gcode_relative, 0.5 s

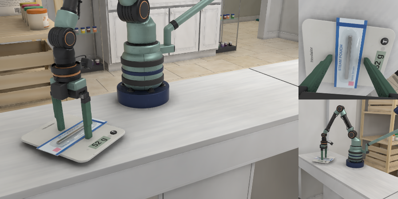R 181 -273 32, 0 1 -100, 82 57 0, 80. Camera 897 -397 402, -84 39 -38, 43 90 -2

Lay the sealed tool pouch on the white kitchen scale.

G91 G1 X-0.6 Y0.2 Z85.7
